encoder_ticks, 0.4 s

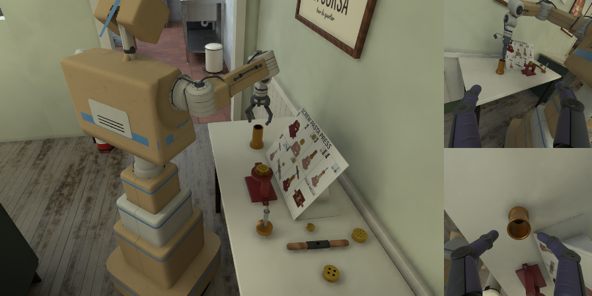R joints 101 21 -119 65 -70 19 -150, 490 -282 147, 0 0 -100, 25 -97 0, 68, tips 0 -43 146, 0 42 147. L joints 47 57 -51 91 -51 49 146, 386 180 256, -2 -98 -18, -94 -4 33, 126, tips 0 75 146, 0 -74 147. Torso joints 498. Base. Camera -628 -756 886, 68 42 -60, 52 -85 0
3198,2290,690,2790,1252,2261,344,68,0,-43,146,0,42,147,2583,2694,1469,3081,1470,2606,3710,126,0,75,146,0,-74,147,498,0,0,2048

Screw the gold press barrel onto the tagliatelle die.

3151,2280,678,2759,1290,2246,337,68,0,-43,146,0,42,147,2583,2694,1469,3081,1471,2606,3710,126,0,75,146,0,-74,147,498,0,0,2048
